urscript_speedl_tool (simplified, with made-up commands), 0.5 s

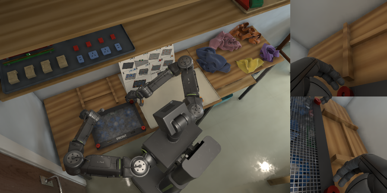R -43 1307 655, 0 100 0, -96 1 29, 35, tips 13 15 105, 20 63 106, 6 63 106, -8 34 55, -18 33 50. L -326 1309 531, 1 100 0, 78 -1 -62, 35, tips 13 -16 104, 20 -63 106, 6 -63 106, -8 -34 55, -18 -34 49. Base. Camera 1362, 4 88 47, 100 -4 0

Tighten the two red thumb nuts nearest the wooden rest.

right: speedl(in_tool([-0.001, 0.000, 0.000, 0.00, 0.00, 0.11]), a=5)
right: rq_move(144)
right: set_thumb([0.000, 0.000, 0.000])
right: set_index([0.000, 0.000, 0.000])
right: set_middle([0.000, 0.000, 0.000])
right: set_ring([0.000, 0.000, 0.000])
right: set_little([0.000, 0.000, 0.000])
left: speedl(in_tool([0.003, 0.000, 0.000, 0.00, 0.00, -1.08]), a=5)
left: rq_move(146)
left: set_thumb([0.000, 0.000, 0.000])
left: set_index([0.000, 0.000, 0.000])
left: set_middle([0.000, 0.000, 0.000])
left: set_ring([0.000, 0.000, 0.000])
left: set_little([0.002, 0.002, 0.002])
set_base([0.000, 0.000, 0.000])
